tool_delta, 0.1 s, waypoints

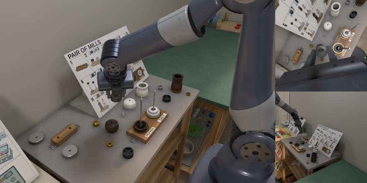R -74 460 630, -7 89 45, 99 0 15, 39. Base. Camera 648, 0 58 82, 100 -1 0

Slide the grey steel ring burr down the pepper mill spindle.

R498548472499500503490 B500500500
